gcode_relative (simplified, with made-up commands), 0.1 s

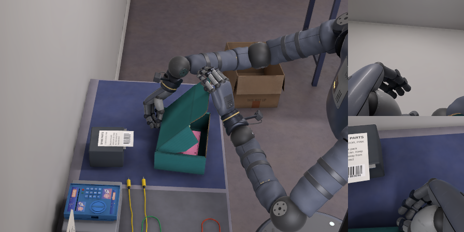R 670 -79 61, -17 51 -84, 85 -36 -39, 4, tips 15 39 124, 21 58 125, 4 58 125, -12 58 122, -28 60 109. L 517 -60 295, 74 -67 2, 2 0 -100, 36, tips 15 -22 124, 21 -73 126, 4 -73 125, -12 -74 121, -28 -75 109. Base. Camera 519 1294 1249, 5 -77 -64, -99 -11 5

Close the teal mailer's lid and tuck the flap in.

T1 G91 G1 X0.0 Y0.0 Z0.0 A0.0 B0.0 C0.0 S7.4
T1 M100 (thumb) 0.3 -1.3 0.5
T2 G91 G1 X-6.2 Y0.0 Z-6.3 A0.0 B-3.5 C-0.2 S39.5
